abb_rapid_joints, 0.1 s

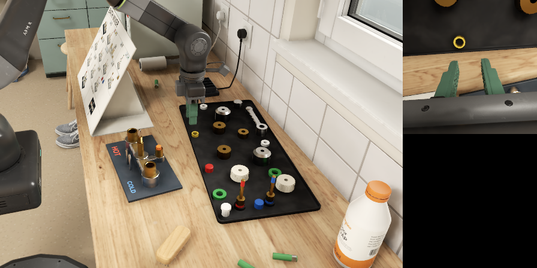R joints -5 45 80 0 55 11, 600 -17 83, 0 -1 -100, -9 -100 1, 31. Torso joints 542. Base. Camera 299 -918 670, 29 78 -56, 95 -32 4
MoveAbsJ [-5.3,44.5,80.1,-0.4,55.3,10.8], vmax, fine, tool0;
g_MoveTo 30.7;
Set_torso [541.6];
Set_base [0.0,0.0,0.0];

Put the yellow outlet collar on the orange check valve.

MoveAbsJ [-6.3,47.8,77.0,0.0,55.1,13.2], vmax, fine, tool0;
Set_base [0.1,0.1,0.0];
